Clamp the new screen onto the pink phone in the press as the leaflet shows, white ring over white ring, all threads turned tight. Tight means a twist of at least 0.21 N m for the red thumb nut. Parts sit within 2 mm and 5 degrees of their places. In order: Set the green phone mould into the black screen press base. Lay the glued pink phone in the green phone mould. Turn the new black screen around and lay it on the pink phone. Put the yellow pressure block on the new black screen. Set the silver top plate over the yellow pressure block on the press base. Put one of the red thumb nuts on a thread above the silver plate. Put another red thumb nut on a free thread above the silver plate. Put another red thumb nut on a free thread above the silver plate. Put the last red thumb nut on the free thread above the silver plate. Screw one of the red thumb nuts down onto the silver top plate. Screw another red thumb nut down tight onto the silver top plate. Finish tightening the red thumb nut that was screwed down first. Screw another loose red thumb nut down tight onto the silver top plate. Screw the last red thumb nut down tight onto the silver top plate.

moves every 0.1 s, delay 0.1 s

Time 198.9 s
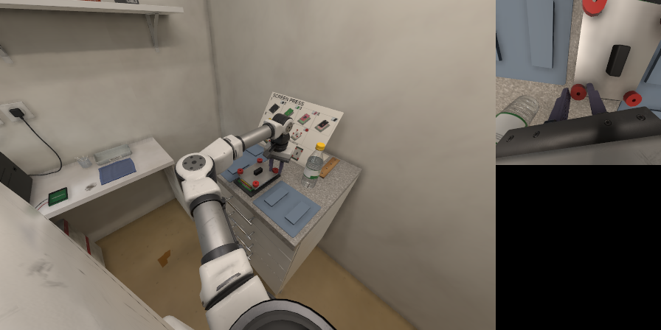C539 R532623390501600500407501536031e470566325

R500500500500443500500
R500500500500443500500e500500500
R500500500500443500500
R500501500500443500500
R500501500500443500500
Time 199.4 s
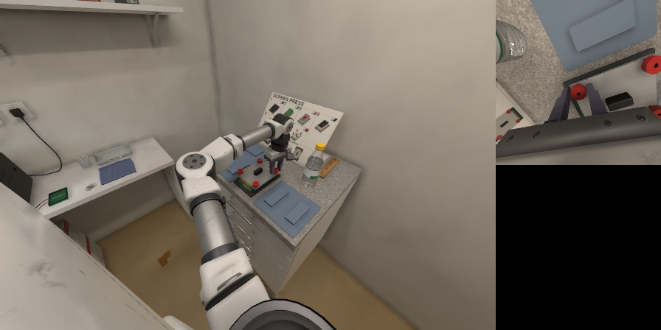C539 R532623391500600500422500438031e470565325

R500500500500443499500
R500499500500443499500
R500500500500443500500
R500500500500444500500
R500500500500444499500
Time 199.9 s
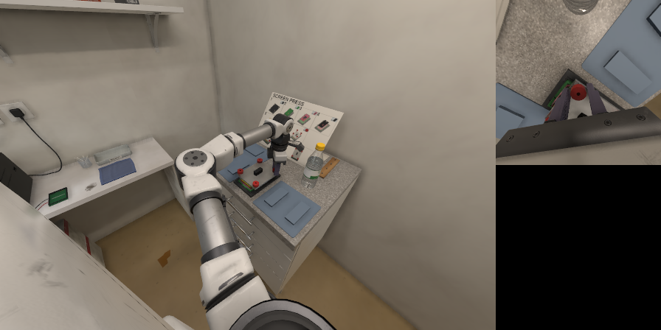C539 R532623391500600500515500401031e471562325

R499500500500443499500
R500500500500443500500
R500500500500443500500
R500500500500443500500
R500500500500443500500
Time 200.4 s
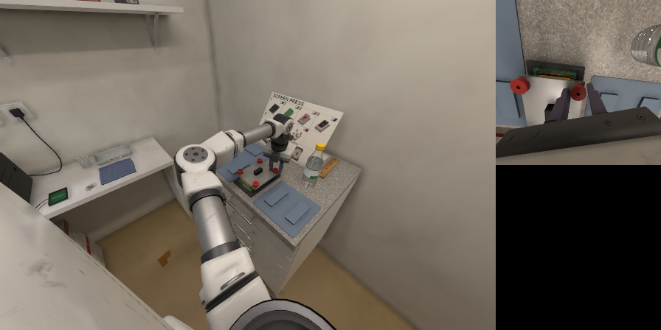C539 R532623391500600500593500463031e471559325

R500500500500444500500
R500500500501444500500
R500500500500443499500
R500500500500443499500
R500500500500443500500
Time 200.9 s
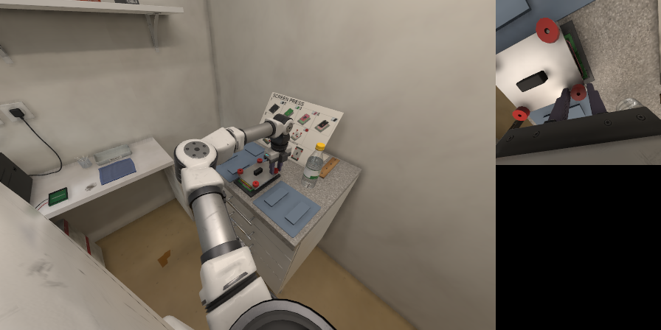C539 R532623391500600500572500569031e472555324

R500500499500444500500
R501499500500444500500
R500500500500447500484
R500500500500464500500
R500500500500484500500
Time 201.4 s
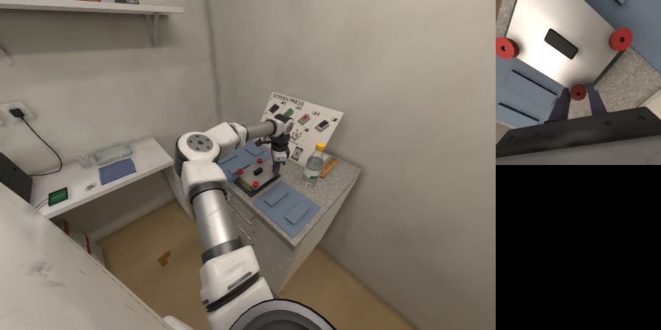C539 R532623391500600500493500600031e473551323

R500500500500495500500
hold
hold
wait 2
R500500500500524500500
R500500500500547500500
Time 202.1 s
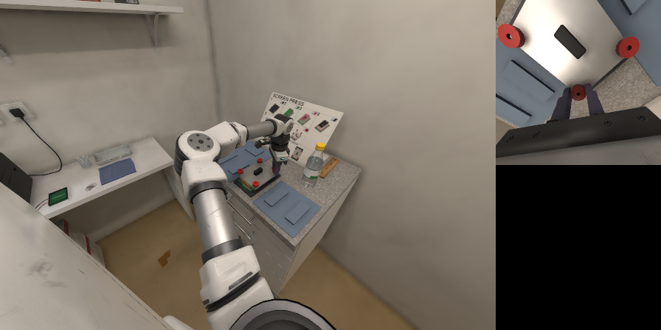C539 R532623390500600500484500599026e474550323

R500500500500556500500
R500500500500556500500
R500500500500557500500
R500500500500557500500
R500500500500557501500
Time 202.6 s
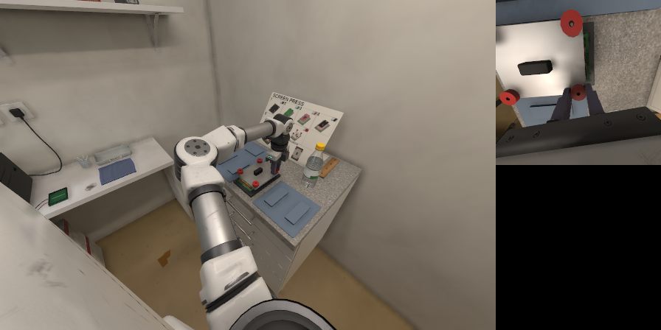C539 R532623390500600500572500570026e472554324

R500500500500557501500
R500500500500557501500
R500500500500556501500
R500500500500556501500
R500500500500557501500
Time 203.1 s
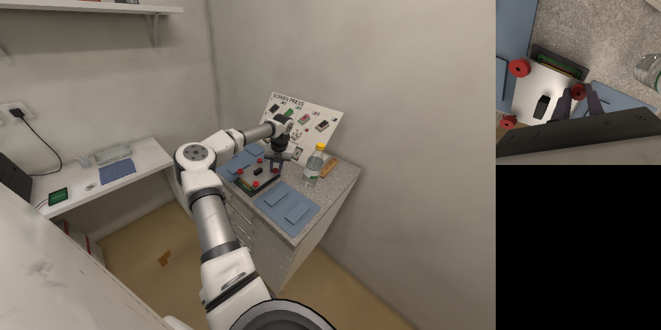C539 R532623390500600500596500473026e471558324

R500500500500557500500
R500500500500557500500
R500500500500557501500
R500500500500557501500
R500500500500557500500
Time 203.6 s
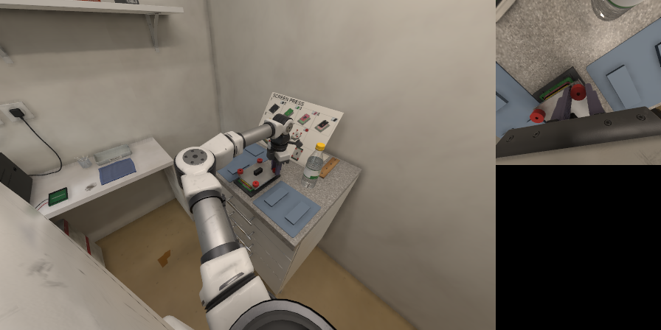C539 R532623390500600500525500403026e471561325

R500500500500557500500
R500500500500557500500
R500500500500556500500
R500500500500556500500
R500500500500557500500
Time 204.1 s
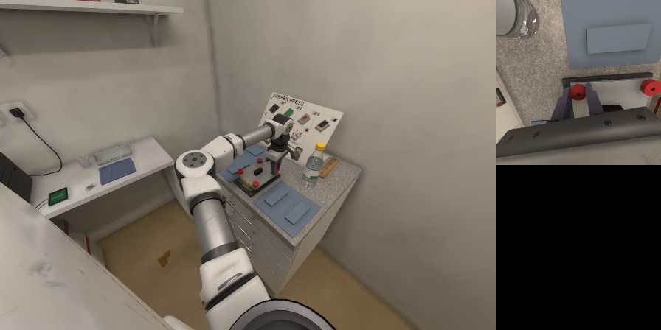C539 R532623390500600500429500429026e470564325

R500500501500557501500
R500500501500557501500
R500500501501557500500
R500500501501553500510
R500500501500536501505
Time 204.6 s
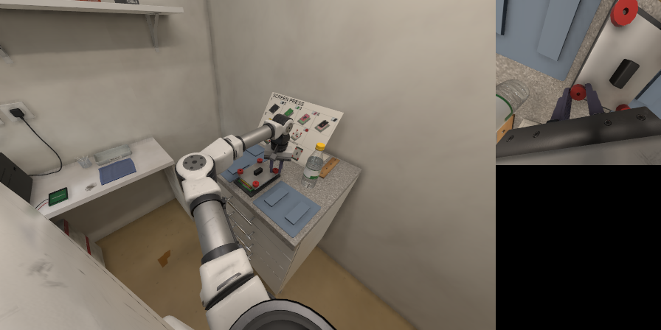C539 R532623390500600500403500525026e470566325

R500500501500513501500
R500500501501482500500
R500500500501456500500
R500500499500445500500
R500500500500443499500e500500500
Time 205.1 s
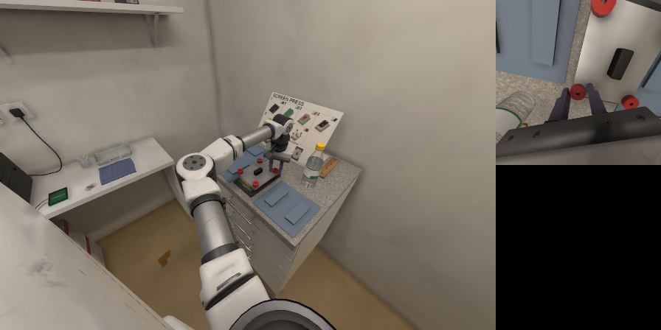C539 R532623391500600500404500526031e470566325

R500500500500443499500
R500500500500443499500
R500500500500444500500
R500500500500443500500
R500500500500443499500
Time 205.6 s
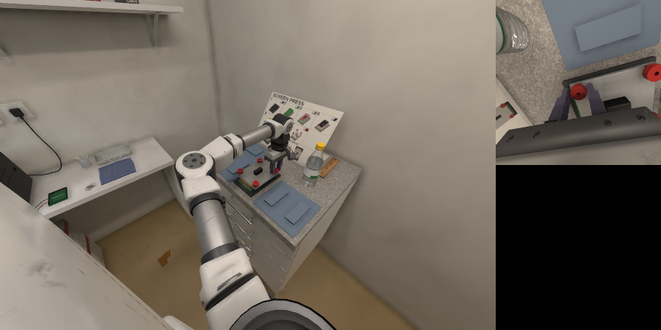C539 R532623391500600500429500430031e470564325

R500500500500443499500
R500500500500443500500
R500500500500444500500
R500500500500444499500
R500500500500443499500
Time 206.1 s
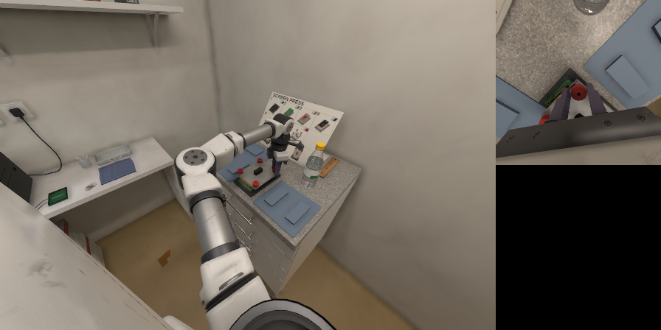C539 R532623391500600500524500403031e471561325

R500500500500443500500
R500500500500443500500
R500500500500443500500
R500500500500443499500
R500499500500444499500
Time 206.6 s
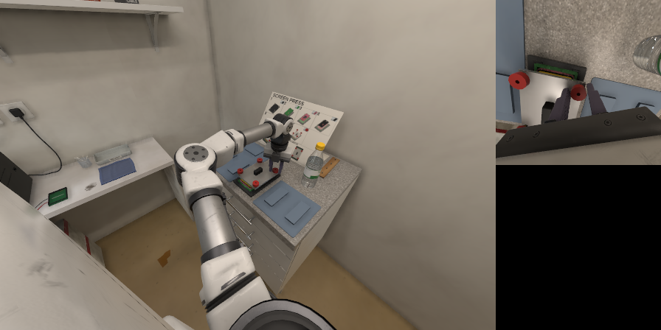C539 R532623391500600500596500473031e471558324

R500500500500444500500e500496499
R500500500500443500500
R500500500500443500500
R500500500500443500500
R500500500500443500500
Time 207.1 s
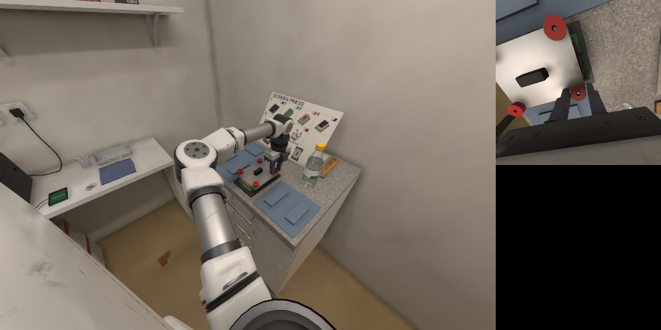C539 R532623391500600500572500569031e472555324

R500500500500443500500
R500500500500447500484
R500500499500465499500
R500500500500484500500
hold
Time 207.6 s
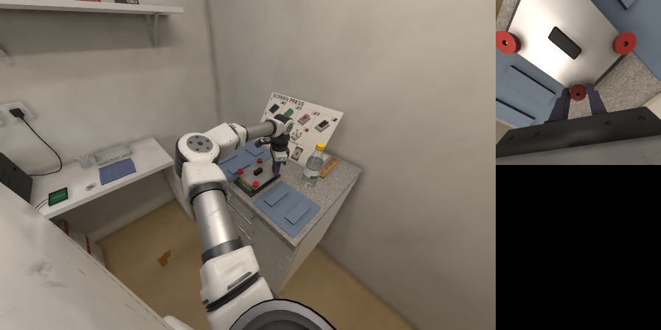C539 R532623391500600500489500599031e473551323

R500500500500499500500
hold
hold
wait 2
R501500500500522500500
R501500500500544500500
